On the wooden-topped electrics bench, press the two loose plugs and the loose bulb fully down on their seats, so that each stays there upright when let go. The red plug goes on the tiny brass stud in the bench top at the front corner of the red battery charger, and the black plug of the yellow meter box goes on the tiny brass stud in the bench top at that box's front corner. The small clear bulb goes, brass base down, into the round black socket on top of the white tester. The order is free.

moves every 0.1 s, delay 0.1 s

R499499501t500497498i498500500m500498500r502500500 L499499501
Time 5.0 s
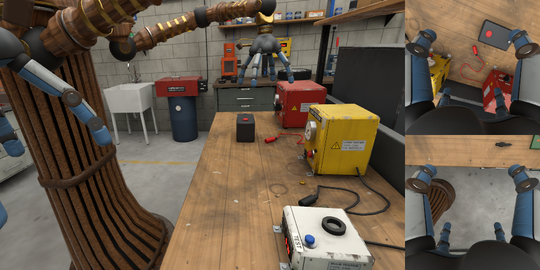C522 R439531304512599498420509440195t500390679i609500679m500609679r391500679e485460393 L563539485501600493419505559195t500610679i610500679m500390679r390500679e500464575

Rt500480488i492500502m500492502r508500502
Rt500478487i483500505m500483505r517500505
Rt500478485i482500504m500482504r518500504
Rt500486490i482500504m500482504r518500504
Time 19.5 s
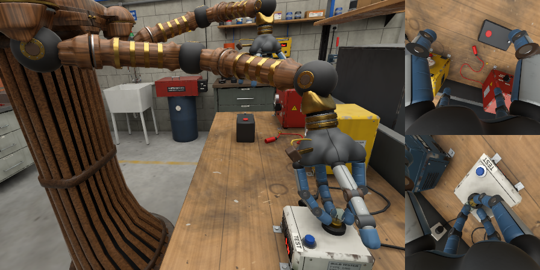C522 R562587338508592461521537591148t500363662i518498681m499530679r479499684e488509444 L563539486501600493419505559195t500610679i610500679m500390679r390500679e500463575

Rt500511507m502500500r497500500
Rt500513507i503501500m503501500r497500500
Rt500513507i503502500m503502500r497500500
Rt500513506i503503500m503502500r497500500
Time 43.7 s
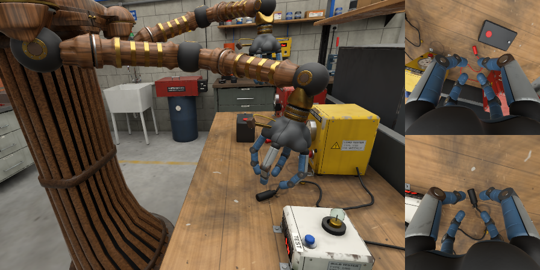C522 R543592384459591498560529574058t500465679i535500679m500543679r459500679e487510448 L563539485501600493419505559040t500530678i530500679m500470679r470500679e500463575

R503503499500502516500m500496500r505500500
R501503499500501512500m500495500r505500500
R500501500500500507500m500495500r504500500
Rm500495500
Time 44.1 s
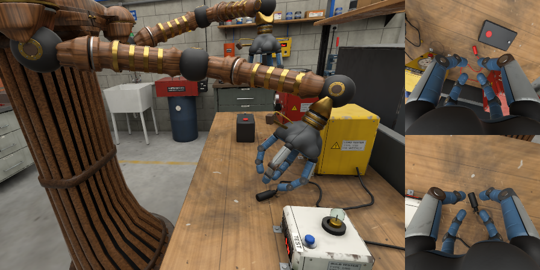C522 R544593384445583497556539573053t500465679i535500679m500538679r464500679e490514433 L563539485501600493419505559040t500530678i530500679m500470679r470500679e500463575

hold
hold
R499502501501497499500t500502500i498500500m500498500r502500500
R500505502501492499500t500507500i496500500m500495500r505500500
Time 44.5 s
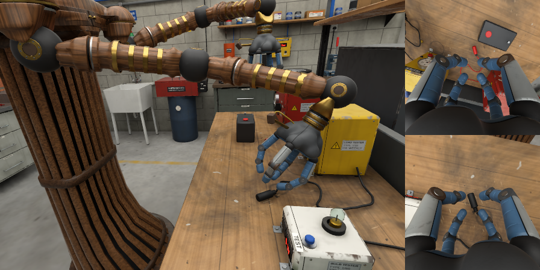C522 R544593385445584497555539574050t500465679i535500679m500535679r465500679e490515433 L563539486501600493419505559040t500530678i530500679m500470679r470500679e500463575

R500508503500488499500t500504500i495500500r505500500
R500509504500486500500t500504500i495500500m500495500r505500500
R500509505500485500500t500504500i495500500m500495500r505500500e497506508
R500511504500486499500t500502500i498500500m500498500r501500500
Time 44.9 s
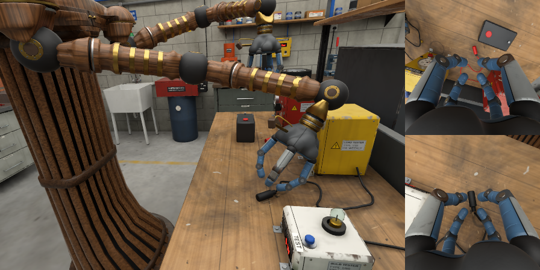C522 R545598386447584485537538585036t500472679i528500679m500528679r472500679e488517439 L563539485501600493419505559040t500530678i530500679m500470679r470500679e500463575

R499515503500490499500t500506498i491500496m500491496r510500496
R498519501500495500500t500501500i498500500m500498500r502500500
R498518500500498500500t500503499i494500498m500494498r506500498
R499513499t500508496i489500494m500488494r512500494
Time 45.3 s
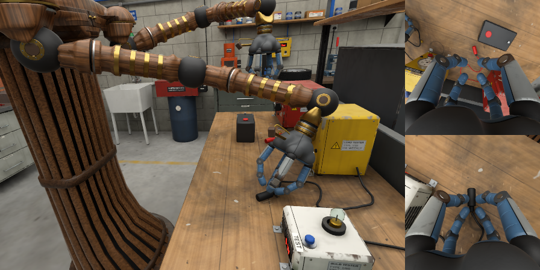C522 R545606387449584482530538587027t500476678i523500677m500522677r478500677e487522440 L563539485501600493419505559040t500530678i530500679m500470679r470500679e500463575

Rt500501500i499500500m500499500r501500500
R498501500t500496502i506500503m500506503r494501503
Rm498509505r491502504
Rr493502503
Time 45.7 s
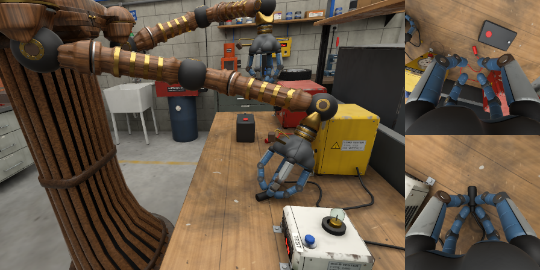C522 R545607387449584482531538587031t500474678i525500678m500525679r475500678e487523440 L563539486501600493419505559040t500530678i530500679m500470679r470500679e500463575

Rm499502501r497500501
hold
Rt500506500i494500500m500493500r507500500
Rm500490497r510500498
Ri495500500m500492498r508500498
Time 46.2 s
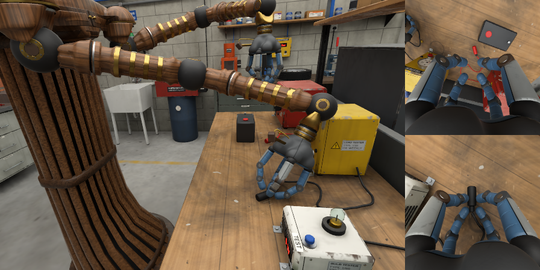C522 R545607387449584482531538587026t500477679i523500679m500522679r477500679e487523440 L563539485501600493419505559040t500530678i530500679m500470679r470500679e500463575

Rm499495498r505501498
Rt500501500m498497499r503502499
Rt500502500
hold
Rt500503500
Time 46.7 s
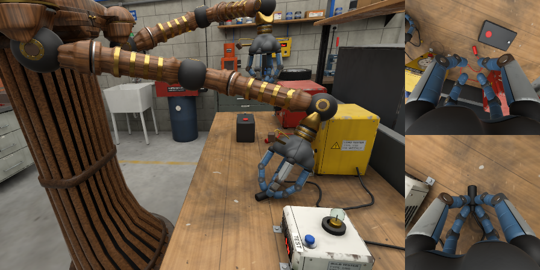C522 R545607387449584482531538587019t500481680i520500679m501520679r480499679e487523440 L563539485501600493419505559040t500530678i530500679m500470679r470500679e500463575

hold
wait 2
R500491500502500494500
R503483502503500488500
R506475505504501482500t500499499e496475534
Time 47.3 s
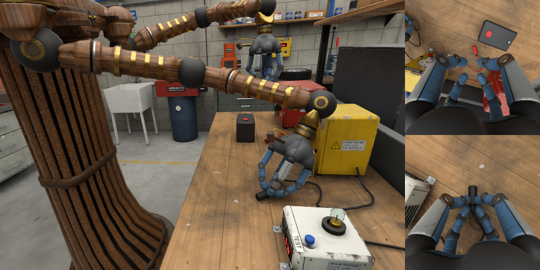C522 R547603388459590485535531589018t500482679i520500679m501520679r480499679e486519447 L563539485501600493419505559040t500530678i530500679m500470679r470500679e500463575

R507473505504501479500e494470536
R508474505505501477500
R510478505505501476500
R510482505506501476500
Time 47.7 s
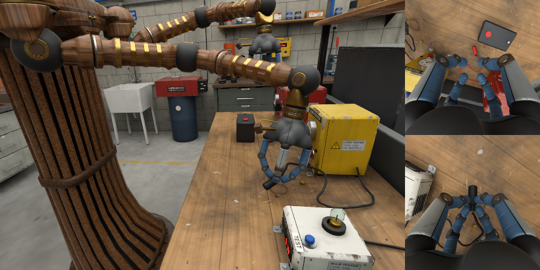C522 R552594390488599493543512590020t500480679i520500679m501520679r480499679e482506463 L563539486501600493419505559040t500530678i530500679m500470679r470500679e500463575

R510486506506501476500
R510490506506502476500
R510493506506502476500e495485511
R510496505506501476500e497487508
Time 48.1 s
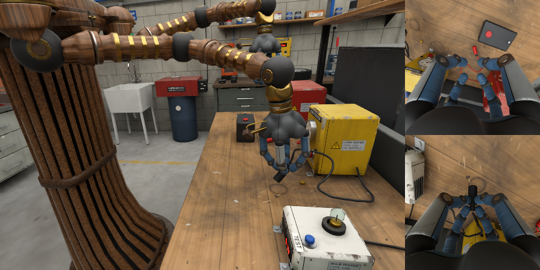C522 R559589394528596504544483588020t500480679i520500679m501520679r480499679e478498472 L563539486501600493419505559040t500530678i530500679m500470679r470500679e500463575

R509500505507501476500
R508503505507501476500
R508505504507501476500
R506507504507501478500e502513496 Le503503497
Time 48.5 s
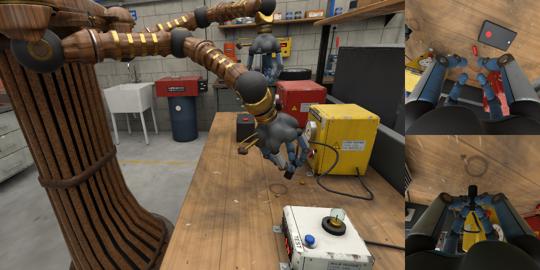C522 R564590397556582513537462585020t500480679i520500679m501520679r480499679e476498474 L563539485501600493419505559040t500530678i530500679m500470679r470500679e500464575

R505507503507501480500
R504506502506500482500e501528495
R502507501505500485500e498537498
R501505501504500488500e497532499
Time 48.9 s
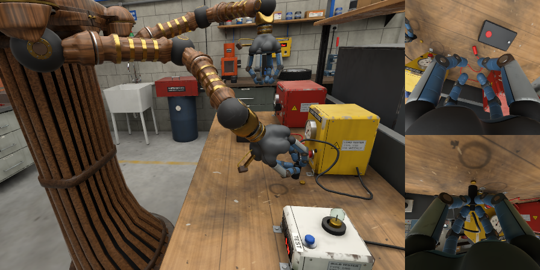C522 R567592398575564518526446580020t500480679i520500679m501519679r480499679e476507474 L563539485501600493419505559040t500530678i530500679m500470679r470500679e500464575

R500503501503500491500e498525497
R500501501
hold
R499499500501500499500
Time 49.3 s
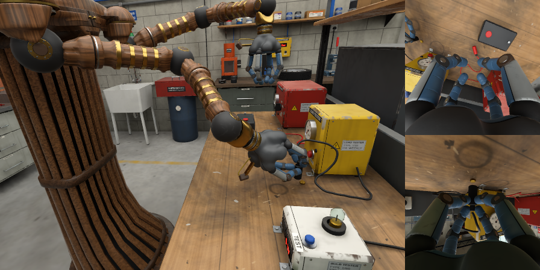C522 R567593398579557520522443579020t500480679i520500679m501519679r480499679e475513474 L563539485501600493419505559040t500530678i530500679m500470679r470500679e500464575

hold
hold
R500501500e499510498
R501502500500499499500e497517499
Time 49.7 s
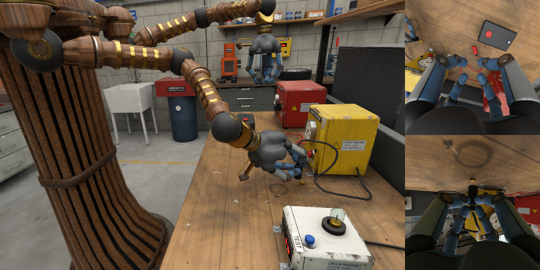C522 R568593399580557521521442578020t500480679i520500679m501519679r480499679e475514474 L563539485501600493419505559040t500530678i530500679m500470679r470500679e500464575

R503504500499499499500e496519500
R504505501499499499500e497518498
R504505501499499499500e498513498
R504504501
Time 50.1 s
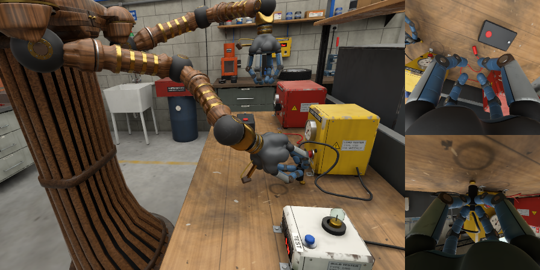C522 R570595399580557521520443580020t500480679i520500679m501519679r480499679e473521474 L563539486501600493419505559040t500530678i530500679m500470679r470500679e500464575

R503504500
R502504499499500499500
R502502500
R502500501
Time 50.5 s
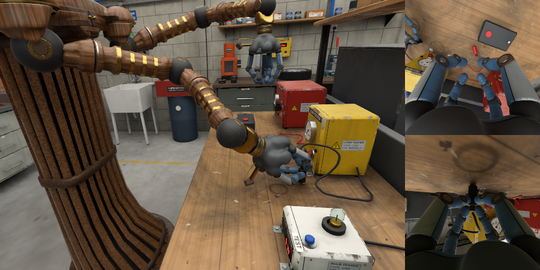C522 R571597399580556521519443580020t500480679i520500679m501519679r480499679e473523474 L563539485501600493419505559040t500530678i530500679m500470679r470500679e500464575

R502499501
R502499500
R502498500
R501498499
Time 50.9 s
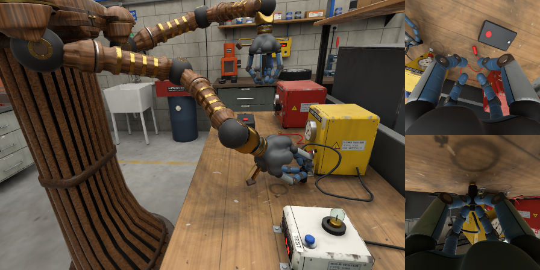C522 R573597400580556521519443580020t500480679i520500679m501519679r480499679e473523474 L563539486501600493419505559040t500530678i530500679m500470679r470500679e500464575

R498498499
R495498498
hold
R497500499
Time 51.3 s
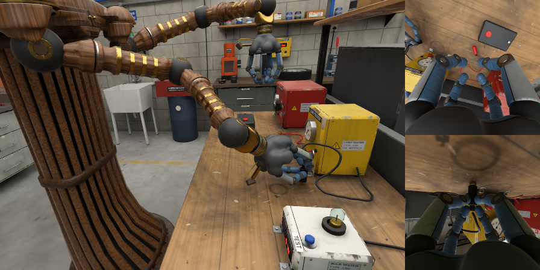C522 R572597400580556521519443580020t500480679i520500679m501519679r480499679e473523474 L563539485501600493419505559040t500530678i530500679m500470679r470500679e500464575

R498502499
R497504499
R497506499
R497506499e502503495
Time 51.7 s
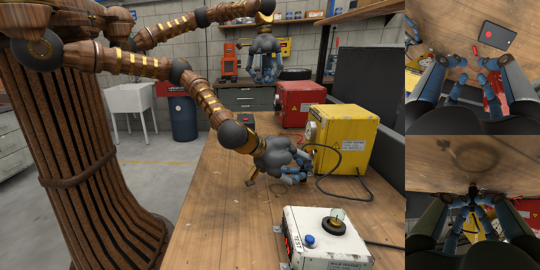C522 R572598400580556521519443580021t500480679i520500679m500520679r479499679e472524474 L563539486501600493419505559040t500530678i530500679m500470679r470500679e500464575

R496507499e503502494
R497509499m501495498
R497510499r506499497
R497510499m504493497r507497497
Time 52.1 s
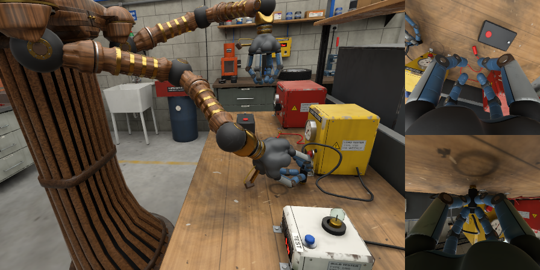C522 R571599400581555521518443580024t500480679i520500679m497523680r476502680e473524473 L563538486501600493419505559040t500530678i530500679m500470679r470500679e500464575

hold
Rm503493497r508498497
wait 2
R499503500
R500499500
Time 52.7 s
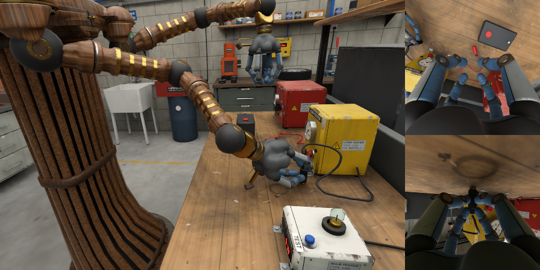C522 R571600399581555521518443580024t500480679i520500679m496524680r476502680e472525473 L563539485501600493419505559040t500530678i530500679m500470679r470500679e500464574

R501497500
R500497500
R499498500m499495498r505501498
R499498500m498496498r504502498
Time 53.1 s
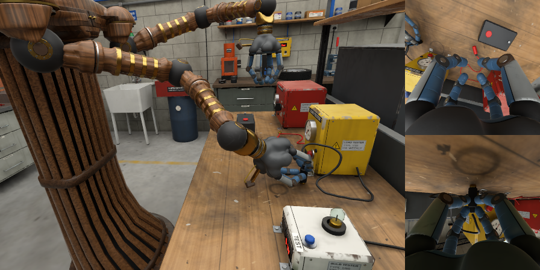C522 R572598400580556521519443580021t500480679i520500679m500521679r479499679e472524474 L563539485501600493419505559040t500530678i530500679m500470679r470500679e500464575

R499497500
R499496500m498497499r503503499
Rm498498499
hold
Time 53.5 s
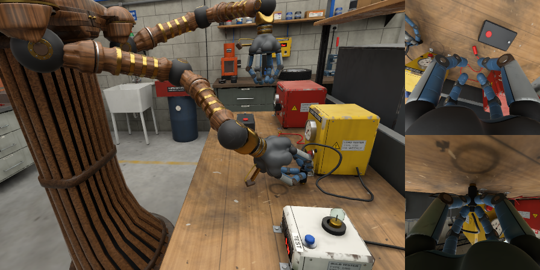C522 R572598400580556521519443580020t500480679i520500679m500520678r480498679e472524474 L563539485501600493419505559040t500530678i530500679m500470679r470500679e500464575

hold
Rm499499499r501502499 L503506500499497503500i499500500m500501500r501500500
R497497499m500500501r500500499e503499495 L508515501497494507500t500496498i493500497m500507497r507500497
R490493497t500499500i501500500m500501500r499500500e502495498 L513527503496491510500t500499500i499500500m500501500r501500500e511527489
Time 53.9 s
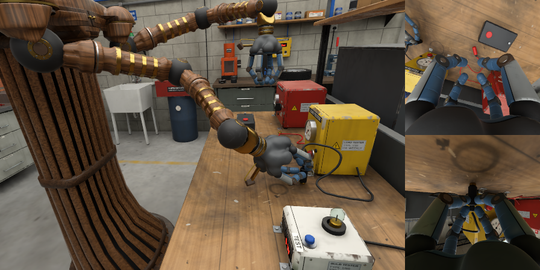C522 R571597400580556521519443580021t500480679i520500679m500520679r479498679e472523474 L565543486494599490415501553035t500528678i526500677m500474677r474500677e501467574

R480486495t500498500i502500500m500502500r499500500e501494501 L516534503496489512500t500497499i496500498m500504498r504500498e513533485
R472476493500499503500t500497500i503500500m500503499r497500500e500489505 L516539503497488512500t500493497i489500495m500511495r511500495e513539483
R470468492499499507500t500492500i508500500m500508500r492501500e501482506 L515541503497489511500t500500501i501500501m500499501r499500501e513540481
R474463493498500512500t500487500i513500500m500513500r487501499e501475507 L513543503497490511500t500500501i500500501m500500501r500500501e511539478
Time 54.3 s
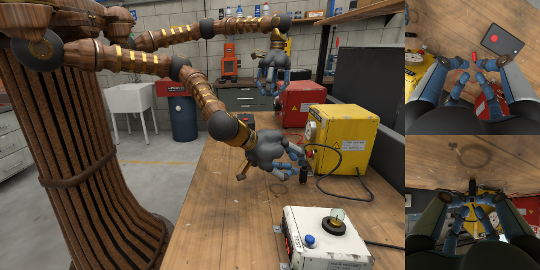C522 R560586397576562520522446581032t500474679i525500678m500525678r474499679e472517477 L572561488478596482409487539028t500525677i522500676m500478676r478500676e506482568

R479461495497500516500m500511501r489501500e502472505 L512543503498490510500t500496498i494500498m500505498r505500498
R484463496496499516500r493501500e502474503 L511542502499491509500t500502501i504500502m500496502r496500502
R487468496497499515500e502478502 L509539501499493509500
R490476496498500513500e503484498 L507534501500494507500
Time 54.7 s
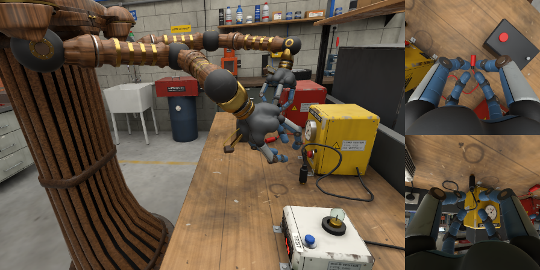C522 R553572395561578516533457584049t500465679i534500679m500534679r465500679e472506480 L577579489466591476408473528033t500527678i526500678m500474678r474500678e510497559

R492481497498500509500e502489498 L504529500500495506500
R495489498499500505500e502493498 L502523500500495504500
L500518500500497503500
L500509501
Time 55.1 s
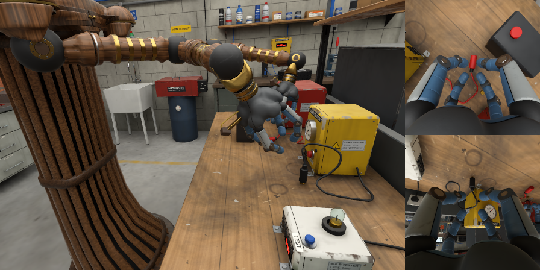C522 R552569395556582515536460584049t500465679i535500679m500534679r465500679e472502480 L578588489461588473408467523035t500528679i527500679m500473679r473500679e511506551

L499502499500499500500
hold
hold
hold
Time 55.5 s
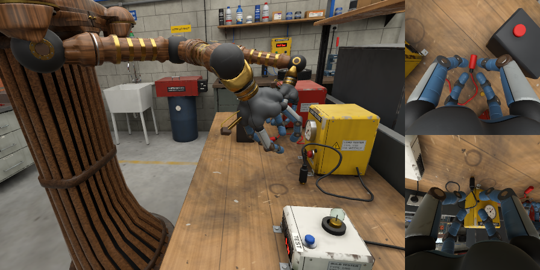C522 R552569395556582515536460584049t500465679i535500679m500534679r465500679e472502480 L579589489462588473408467522035t500528679i527500679m500473679r473500679e511507551

hold
Lt500502500i503500500m500502500r502500500
hold
Lm500502500r502500500
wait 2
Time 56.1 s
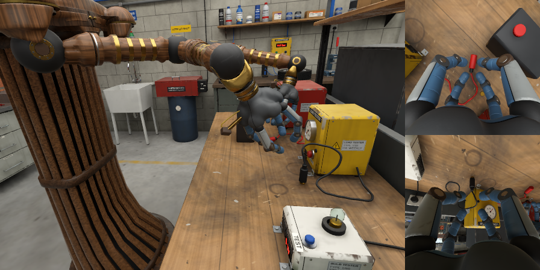C522 R552569395556582515536460584049t500465679i535500679m500534679r465500679e472502480 L579589489462588473408467522035t500530679i530500679m500475679r475500679e511507551

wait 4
L498508498
L498518497501501500500
L498526496
L499528496
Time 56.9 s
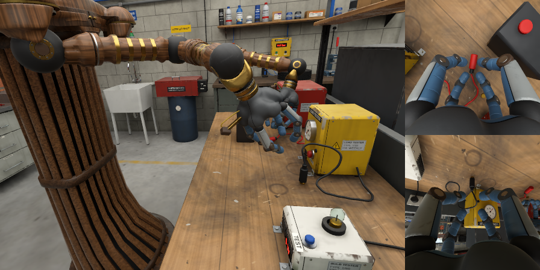C522 R552569395556582515536460584049t500465679i535500679m500534679r465500679e472502480 L579597488461588474409466523035t500530679i530500679m500475679r475500679e511511546

L499525498
L497521499
L497515499
L497510499
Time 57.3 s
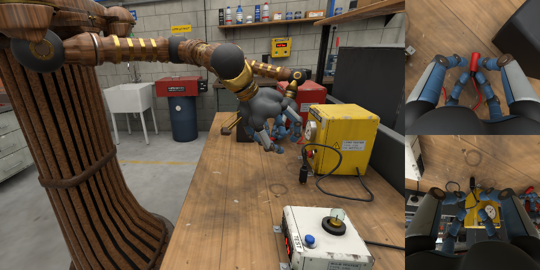C522 R552569395556582515536460584049t500465679i535500679m500534679r465500679e472502480 L579606488461588474409466523035t500530679i530500679m500475679r475500679e510518542

L498504500
hold
hold
Lt500490500i493500500m499507500r507499500
Lm499509498r509500498
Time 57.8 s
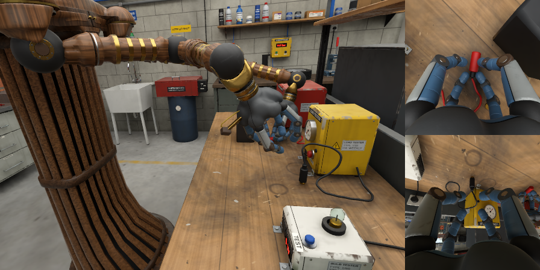C522 R552569395556582515536460584049t500465679i535500679m500534679r465500679e472502480 L579607488461588474409467523031t500527679i529500679m500477679r477500679e510518541

L497499499i493500500
Lt500494499i494500500m498504498r504499498
Lt500491498r503499499
Lt500489497
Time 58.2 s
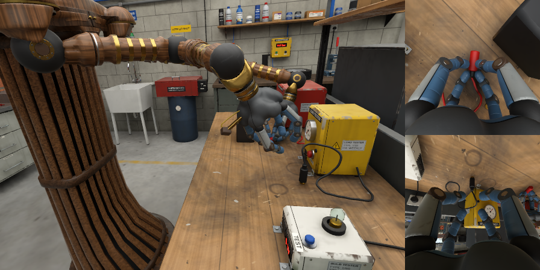C522 R552569395556582515536460584049t500465679i535500679m500534679r465500679e472502480 L579607488461588474409466523023t500522680i522500679m501479679r480500679e510518541

Lt500489496m498505498
Lt500491495r503500499
Lt500494494
hold
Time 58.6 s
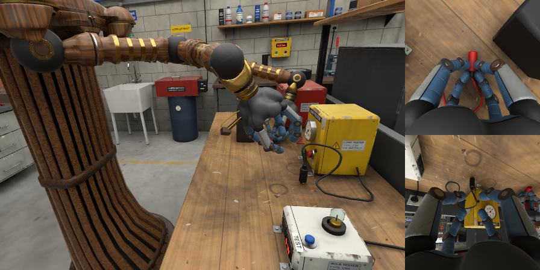C522 R552569395556582515536460584049t500465679i535500679m500534679r465500679e472502480 L579607488461588474409466523019t500516678i521499679m500478680r480500679e510518541

hold
hold
L498492501505499497500e501489501
L500483503510498493500
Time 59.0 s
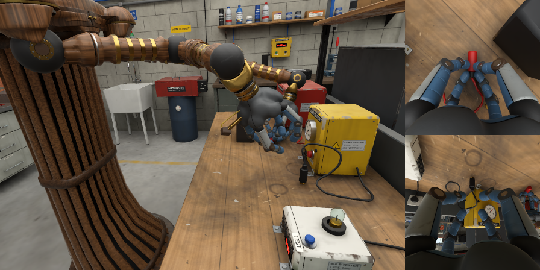C522 R552569395556582515536460584049t500465679i535500679m500534679r465500679e472502480 L579606488462589476408467522017t500515675i521500679m500478679r481501679e511516542

L501475505514497490500t500509506
L501472506517496488500t500514509
L502473507518496486500t500508505m498503499
L503477507518496485500t500499499e502464499
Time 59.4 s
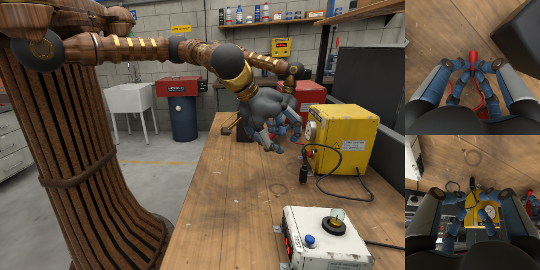C522 R552569395556582515536460584049t500465679i535500679m500534679r465500679e472502480 L581596492479598498403479510026t500525682i520500679m500479679r480502679e511501551

L504481508518495484500t500495497e502468492
L504485508518495484500e500472488
L503490508518496484500e500478483
L504492507517496483500e501483479
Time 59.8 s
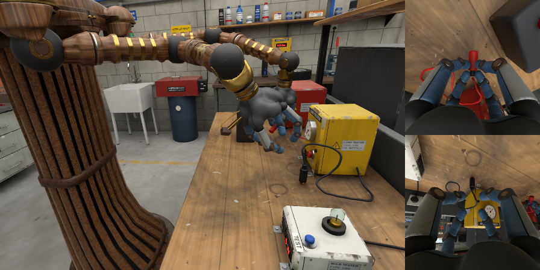C522 R552569395556582515536460584049t500465679i535500679m500534679r465500679e472502480 L584590497501597524400501500022t500520680i520500679m500479679r481502679e511486548

L503496506517496482500e500487477
L502499507517496482500
L502502507516496482500e502507477
L502504506515497481500e503516479
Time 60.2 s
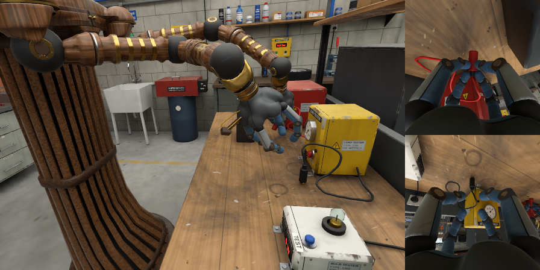C522 R552569395556582515536460584049t500465679i535500679m500534679r465500679e472502480 L587589501523585548404528498021t500520680i520500679m500479679r481502679e512482540

L501506505514497482500e502522483
L501506504513498484500e502526483
L500506503511499486500e502528485
Re502502497 L499505501509499488500e501526489
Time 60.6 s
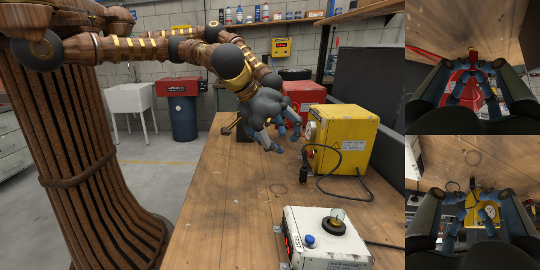C522 R552569395556582515536460584049t500465679i535500679m500534679r465500679e472502480 L589592504539567563413550502021t500520680i520500679m500479679r481502679e513490535

L498504501507499490500
L499503501505499493500
L499501500503500496500
hold
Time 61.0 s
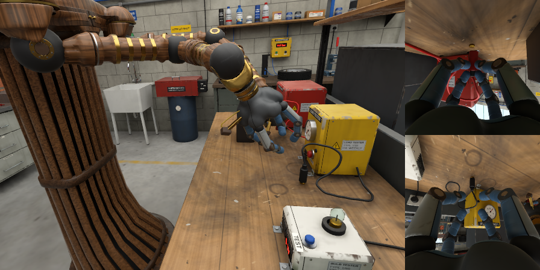C522 R552569394556582515536460584049t500465679i535500679m500534679r465500679e472502480 L589593504545557569419558505021t500520680i520500679m501479679r481502679e513495532

L498499500
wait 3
L498499500
hold
L499499500
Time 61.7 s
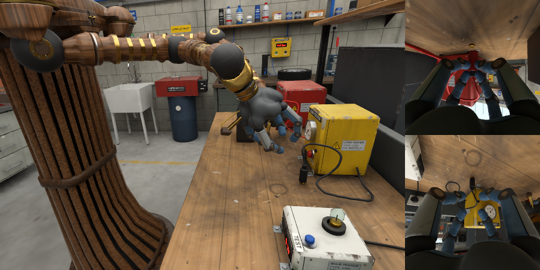C522 R552569395556582515536460584049t500465679i535500679m500534679r465500679e472502480 L589593505545557569419558505021t500520680i520500679m501479679r481502679e513495532

L499499500
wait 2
L499500500500499499500
L500502501
L502504502499499498500
